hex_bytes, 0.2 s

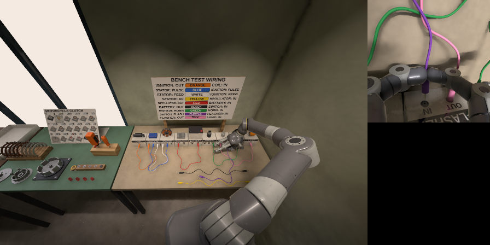R 351 872 622, -29 96 -5, -95 -29 -6, 0, tips 0 -14 159, 30 110 169, 0 6 161, -30 98 175. Base. Camera 907, 0 68 73, 100 0 0

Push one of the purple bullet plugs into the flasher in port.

7A77FA7FD800800800FFF8008008008007E98028008017F3800800800800800800
